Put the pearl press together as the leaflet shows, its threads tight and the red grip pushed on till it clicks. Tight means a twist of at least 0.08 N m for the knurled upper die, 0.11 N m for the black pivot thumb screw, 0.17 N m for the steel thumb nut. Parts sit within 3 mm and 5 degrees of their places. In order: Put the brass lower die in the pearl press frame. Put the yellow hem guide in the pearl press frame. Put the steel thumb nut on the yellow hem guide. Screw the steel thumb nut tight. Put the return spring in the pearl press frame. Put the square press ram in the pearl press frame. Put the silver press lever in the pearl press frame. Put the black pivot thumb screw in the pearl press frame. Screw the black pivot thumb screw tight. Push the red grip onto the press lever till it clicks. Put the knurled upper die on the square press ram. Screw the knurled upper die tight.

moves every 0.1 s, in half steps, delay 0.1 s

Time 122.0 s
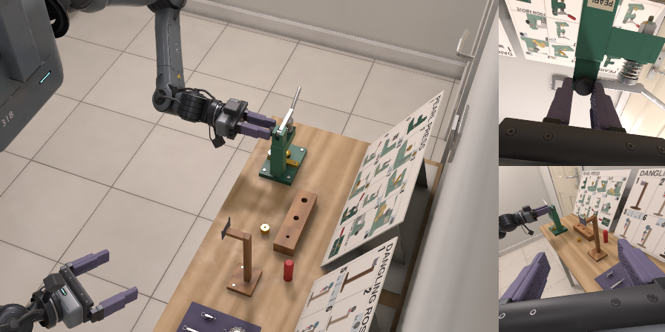C549 R433767412577521561562500422094e305730371 L508788529593500462538500593027e438749616

L506526511
L502554506
L497546497
L494516489
L496472489
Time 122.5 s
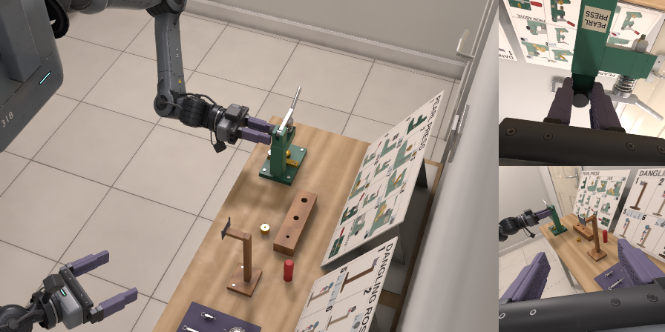C549 R433767412577521561562500422094e305730371 L508795529592500461539500592026e437751614

L498446494
L503454503
L506486511e505480509
L504528511
L502554506
